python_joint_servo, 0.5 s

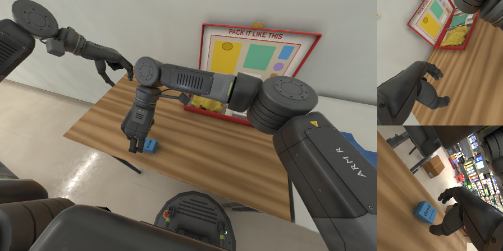R joints 98 -16 -88 68 127 -80 -104, 307 238 73, 0 31 -95, -100 0 0, 68, tips 14 5 125, 24 88 125, 7 88 125, -10 40 66, -22 39 60. L joints 109 78 -84 97 110 -73 -26, 484 384 164, 0 0 -100, -71 71 0, 53, tips 15 -13 125, 23 -81 126, 6 -81 125, -10 -40 66, -21 -39 60. Torso joints 187. Base. Camera 146 23 458, 53 16 -83, 24 -97 -3
right.servo_j([1.708, -0.288, -1.530, 1.194, 2.221, -1.404, -1.820])
right.gripper.move(0.068)
right.move_thumb(0.014, 0.005, 0.125)
right.move_index(0.024, 0.088, 0.125)
right.move_middle(0.007, 0.088, 0.125)
right.move_ring(-0.010, 0.040, 0.066)
right.move_little(-0.022, 0.039, 0.060)
left.servo_j([1.905, 1.368, -1.459, 1.687, 1.918, -1.268, -0.459])
left.gripper.move(0.053)
left.move_thumb(0.015, -0.013, 0.125)
left.move_index(0.023, -0.081, 0.126)
left.move_middle(0.006, -0.081, 0.125)
left.move_ring(-0.010, -0.040, 0.066)
left.move_little(-0.021, -0.039, 0.060)
torso.move(0.187)
base.move(0.000, 0.000, 0.000)

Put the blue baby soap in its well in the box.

right.servo_j([1.643, -0.284, -1.563, 1.196, 2.170, -1.368, -1.850])
right.gripper.move(0.061)
right.move_thumb(0.015, 0.009, 0.125)
right.move_index(0.024, 0.085, 0.125)
right.move_middle(0.007, 0.084, 0.125)
right.move_little(-0.021, 0.039, 0.060)
left.move_thumb(0.015, -0.014, 0.124)
left.move_index(0.023, -0.080, 0.126)
left.move_little(-0.021, -0.038, 0.060)
